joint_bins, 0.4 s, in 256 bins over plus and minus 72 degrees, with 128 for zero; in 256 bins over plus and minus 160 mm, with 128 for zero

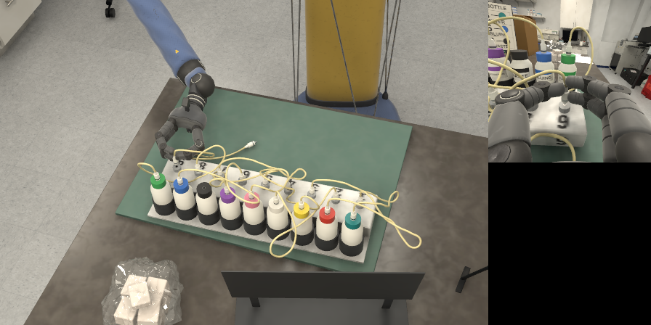R joints 65 63 -104 103 45 -47 158, 928 -484 116, 97 -20 -11, -20 -98 1, 1, tips 0 -19 160, 15 2 160, -15 7 161. Torso joints 785. Base. Camera 2120 -38 1548, -63 -13 -77, -10 99 -8

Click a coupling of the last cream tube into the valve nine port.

127 127 128 126 128 129 129 0 128 128 128 128 128 128 128 129 128 128 128 128 128
